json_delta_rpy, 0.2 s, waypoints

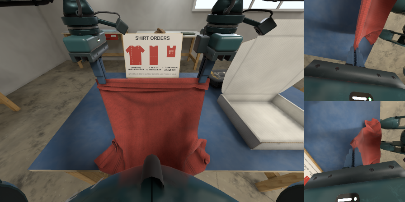R 396 -155 268, 1 0 -100, -100 0 -1, 4. L 395 155 265, 0 1 -100, -100 0 0, 3. Base. Head 0 42. Camera 113 0 426, 74 0 -67, 0 -100 0

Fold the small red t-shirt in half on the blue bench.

{"right": {"position": {"x": 6.0, "y": 0.0, "z": -9.0}, "rotation": {"roll": 0.2, "pitch": 0.1, "yaw": 0.0}, "grip": 0.02}, "left": {"position": {"x": 6.0, "y": 0.0, "z": -9.0}, "grip": 0.01}, "base": {"forward": 0.7, "left": -0.1, "turn_left": 0.0}, "head": {"pan": 0.0, "tilt": 0.7}}
